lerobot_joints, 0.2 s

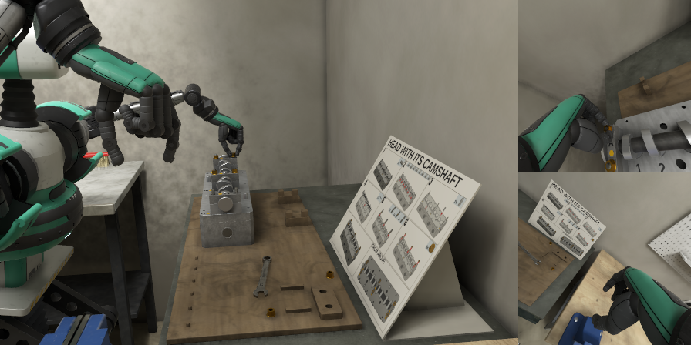R joints 107 87 -43 120 -81 107 -147, 348 -346 1215, 0 0 -100, 100 1 0, 30, tips 15 16 125, 15 78 126, 6 44 74, -10 40 66, -22 39 59. L joints 106 101 -86 102 77 -65 21, 457 563 1010, 3 2 -100, -95 -32 -4, 1, tips 15 -36 124, 16 -59 126, 7 -44 68, -10 -40 60, -21 -40 55. Torso joints 221. Base. Camera 461 -945 1341, 5 97 -26, 100 -6 -5
{"right_j1.pos": 107.5, "right_j2.pos": 87.2, "right_j3.pos": -42.6, "right_j4.pos": 120.3, "right_j5.pos": -81.1, "right_j6.pos": 107.1, "right_j7.pos": -146.5, "right_grip.pos": 32, "right_thumb_x.pos": 14.7, "right_thumb_y.pos": 15.5, "right_thumb_z.pos": 124.6, "right_index_x.pos": 15.0, "right_index_y.pos": 77.8, "right_index_z.pos": 125.7, "right_middle_x.pos": 6.2, "right_middle_y.pos": 43.7, "right_middle_z.pos": 73.9, "right_ring_x.pos": -9.8, "right_ring_y.pos": 40.2, "right_ring_z.pos": 65.8, "right_little_x.pos": -21.5, "right_little_y.pos": 39.2, "right_little_z.pos": 59.5, "left_j1.pos": 106.2, "left_j2.pos": 101.5, "left_j3.pos": -85.9, "left_j4.pos": 102.0, "left_j5.pos": 77.2, "left_j6.pos": -64.5, "left_j7.pos": 20.7, "left_grip.pos": 1, "left_thumb_x.pos": 15.1, "left_thumb_y.pos": -35.7, "left_thumb_z.pos": 123.5, "left_index_x.pos": 15.7, "left_index_y.pos": -58.5, "left_index_z.pos": 125.6, "left_middle_x.pos": 6.7, "left_middle_y.pos": -43.9, "left_middle_z.pos": 68.2, "left_ring_x.pos": -9.8, "left_ring_y.pos": -40.3, "left_ring_z.pos": 60.2, "left_little_x.pos": -21.3, "left_little_y.pos": -40.0, "left_little_z.pos": 54.8, "t1.pos": 220.9, "forward.pos": 0.0, "left.pos": 0.0, "turn_left.pos": 0.0}

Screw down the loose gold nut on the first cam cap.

{"right_j1.pos": 107.4, "right_j2.pos": 87.2, "right_j3.pos": -42.6, "right_j4.pos": 120.3, "right_j5.pos": -81.1, "right_j6.pos": 107.1, "right_j7.pos": -146.5, "right_grip.pos": 32, "right_thumb_x.pos": 14.7, "right_thumb_y.pos": 15.6, "right_thumb_z.pos": 124.6, "right_index_x.pos": 15.0, "right_index_y.pos": 77.8, "right_index_z.pos": 125.7, "right_middle_x.pos": 6.1, "right_middle_y.pos": 44.0, "right_middle_z.pos": 74.1, "right_ring_x.pos": -9.8, "right_ring_y.pos": 40.2, "right_ring_z.pos": 66.0, "right_little_x.pos": -21.4, "right_little_y.pos": 39.3, "right_little_z.pos": 59.5, "left_j1.pos": 106.9, "left_j2.pos": 99.3, "left_j3.pos": -86.7, "left_j4.pos": 90.1, "left_j5.pos": 102.1, "left_j6.pos": -63.9, "left_j7.pos": -20.7, "left_grip.pos": 1, "left_thumb_x.pos": 15.9, "left_thumb_y.pos": -45.9, "left_thumb_z.pos": 120.3, "left_index_x.pos": 17.7, "left_index_y.pos": -44.6, "left_index_z.pos": 120.6, "left_middle_x.pos": 6.7, "left_middle_y.pos": -43.9, "left_middle_z.pos": 65.6, "left_ring_x.pos": -9.8, "left_ring_y.pos": -41.3, "left_ring_z.pos": 57.6, "left_little_x.pos": -21.1, "left_little_y.pos": -40.5, "left_little_z.pos": 53.8, "t1.pos": 220.9, "forward.pos": -0.1, "left.pos": -0.1, "turn_left.pos": 0.0}
